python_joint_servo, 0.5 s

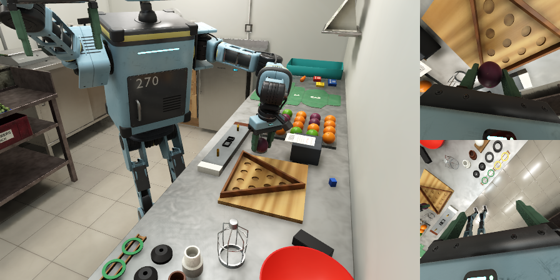R joints -37 147 72 47 111 -112 13, 529 -372 517, 9 0 -100, 0 -100 0, 110. L joints 92 29 -85 77 87 -96 38, 518 187 121, -15 3 -99, -18 -98 -1, 50. Torso joints 503. Base. Camera 1134 -448 608, -73 49 -47, 56 83 0
right.servo_j([-0.648, 2.563, 1.253, 0.825, 1.933, -1.960, 0.233])
right.gripper.move(0.110)
left.servo_j([1.602, 0.505, -1.477, 1.342, 1.514, -1.675, 0.655])
left.gripper.move(0.050)
torso.move(0.503)
base.move(0.000, 0.000, 0.000)

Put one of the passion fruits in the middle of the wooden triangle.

right.servo_j([-0.650, 2.564, 1.253, 0.824, 1.934, -1.960, 0.232])
left.servo_j([1.591, 0.318, -1.521, 1.101, 1.503, -1.619, 0.592])
left.gripper.move(0.045)
